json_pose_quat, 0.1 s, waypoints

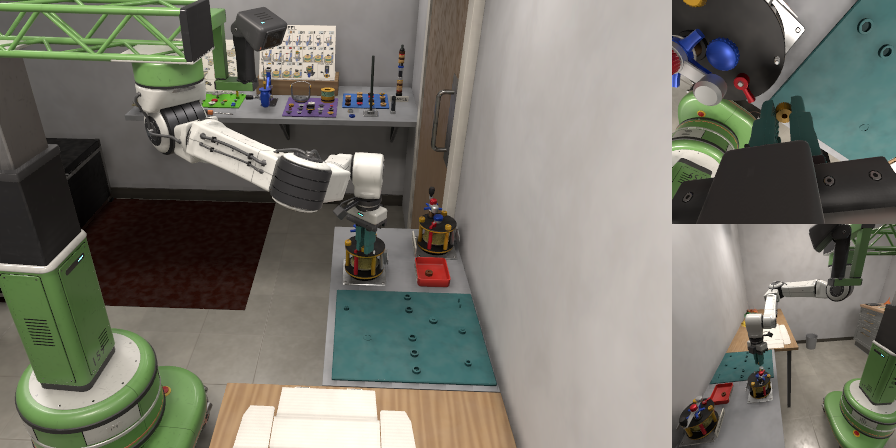R 753 97 139, 0 0 -100, 81 -59 0, 15. Base. Camera 784 -1064 897, -8 86 -51, 100 10 1
{"arm": {"position": [0.753, 0.097, 0.139], "rotation": [0.000, 0.892, 0.452, -0.003], "gripper": 0.015}, "base": [0.000, 0.000, 0.000]}

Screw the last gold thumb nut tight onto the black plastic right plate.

{"arm": {"position": [0.777, 0.129, 0.127], "rotation": [0.001, 0.895, 0.447, 0.002], "gripper": 0.000}}
